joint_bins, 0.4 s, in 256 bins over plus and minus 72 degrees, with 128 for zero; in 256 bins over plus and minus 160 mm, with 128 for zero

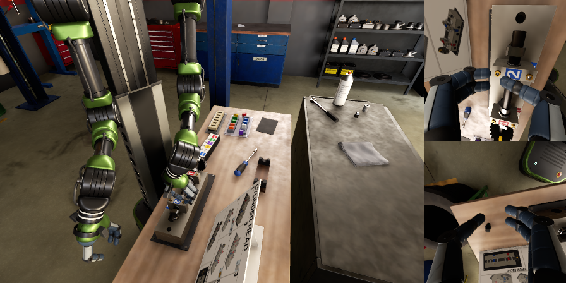R joints 24 -3 99 -27 -66 -135, 441 -432 942, 0 1 -100, -43 90 1, 35, tips 0 -27 146, 12 25 147, -12 25 147. L joints -42 26 60 28 -96 71, 457 -150 929, 16 10 -98, -86 -48 -19, 14, tips 0 16 130, 12 -15 131, -12 -15 130. Torso joints 804. Base. Camera 907 -402 1599, -59 52 -62, 68 73 -2

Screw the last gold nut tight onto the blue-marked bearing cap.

128 128 128 128 128 128 70 128 128 128 128 128 128 128 128 128 129 115 145 126 169 201 27 128 128 128 128 128 128 128 128 128 128 128 128 128
